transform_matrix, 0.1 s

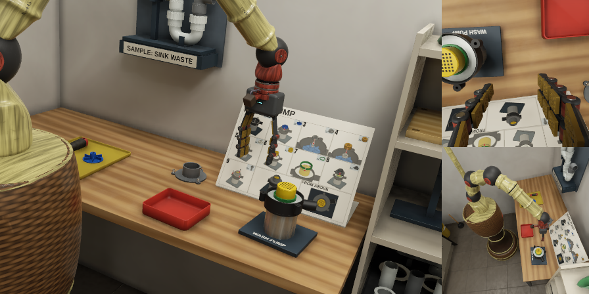R 550 -408 191, 0 1 -100, 18 98 1, 69. Base. Camera -635 -738 666, 88 32 -36, 38 -92 11
matrix: -0.985 0.175 0.000 0.550 0.175 0.984 0.009 -0.408 0.002 0.009 -1.000 0.191; gripper: 0.069
base: 0.000 0.000 0.000

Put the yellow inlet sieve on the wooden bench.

matrix: -0.984 0.176 -0.006 0.518 0.176 0.984 0.002 -0.465 0.006 0.001 -1.000 0.194
